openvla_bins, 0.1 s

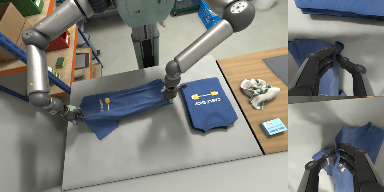R -419 145 855, 10 42 90, -17 -88 43, 4, tips 0 -9 142, 23 11 145, 0 12 146, -23 10 145. L 161 16 849, 10 42 90, 16 89 -43, 3, tips 0 9 143, 23 -7 145, 0 -12 146, -23 -9 145. Base. Camera 1709, -10 -42 -90

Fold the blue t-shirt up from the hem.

127 122 124 128 128 128 0 128 128 128 128 128 128 128 128 128 128 128 128 127 123 125 128 128 128 0 128 128 128 128 128 128 128 128 128 128 128 128 128 128 128
